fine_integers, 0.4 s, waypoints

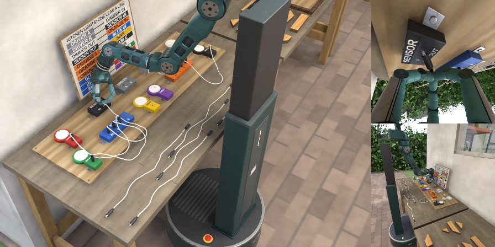R 467 252 69, -39 52 -76, -91 -9 40, 0, tips 0 -5 136, 7 4 138, -7 4 138. Base. Camera -612 1171 1346, 40 -58 -71, -82 -57 1
46714,25168,6867,-19928,20584,10487,0,0,-460,13649,700,404,13752,-715,413,13769,0,0,0

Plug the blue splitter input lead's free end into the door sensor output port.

47373,24630,6803,-20366,21143,7943,645,0,841,12549,-1300,-696,11952,1285,-687,11969,-22,0,-1
